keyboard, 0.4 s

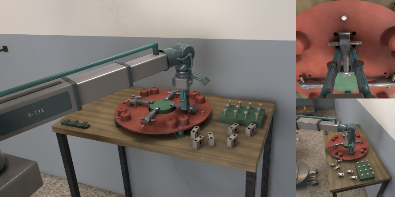R 103 586 1212, 0 100 0, -45 0 -89, 19. Camera 1468, -4 41 91, 100 9 0

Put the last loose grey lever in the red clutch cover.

> f1 z13
